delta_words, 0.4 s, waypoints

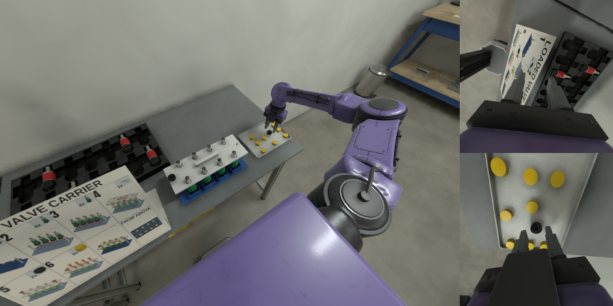R 212 618 575, -1 100 0, -78 0 63, 37. L -575 338 45, 0 100 0, -70 0 72, 45. Base. Head -33 56. Camera 669, 0 83 56, 100 0 0

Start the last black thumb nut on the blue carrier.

R down 32 near 1 tipaway 0 L right 0 B500500500
